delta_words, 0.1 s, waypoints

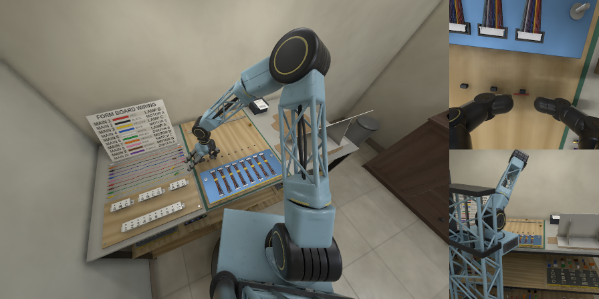R -108 793 507, 0 100 -1, -90 -1 -43, 28, tips 0 -27 158, 30 125 157, 0 24 160, -30 125 157. Base. Head 7 54. Camera 829, 0 81 59, 100 0 0

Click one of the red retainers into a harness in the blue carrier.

R down 8 away 1 tipaway 0 open 1t500500500i500500500m500501500r500500500 B500500500 E496497
